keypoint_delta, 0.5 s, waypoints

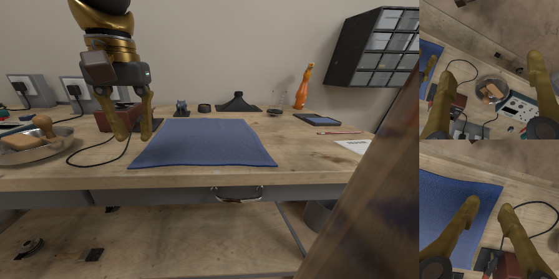R -147 113 250, -1 100 0, -100 -1 -5, 29. L -279 -45 107, 0 100 0, -67 0 -74, 100. Camera 193, 1 45 89, 100 -1 0

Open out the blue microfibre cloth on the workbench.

R499561499502500500502501500 L500500500500500500500500500
